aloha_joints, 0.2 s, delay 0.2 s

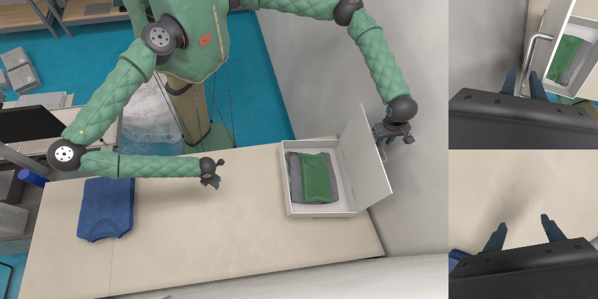R joints 57 82 -89 126 66 -67 -47, 502 -462 199, 0 1 -100, 100 9 0, 70. L joints 92 20 -97 66 82 -77 -4, 1029 77 443, 24 6 -97, -75 -62 -22, 26. Torso joints 929. Base. Camera 825 -697 1313, -31 34 -89, 78 63 -3
[1.612, 0.357, -1.701, 1.150, 1.434, -1.347, -0.070, 0.24, 0.988, 1.438, -1.550, 2.192, 1.155, -1.165, -0.823, 0.64, 0.929, 0.000, 0.000, 0.000]

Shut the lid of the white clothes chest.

[1.579, 0.346, -1.700, 1.122, 1.413, -1.322, -0.081, 0.24, 0.988, 1.439, -1.549, 2.193, 1.155, -1.165, -0.822, 0.64, 0.929, 0.000, 0.000, 0.000]
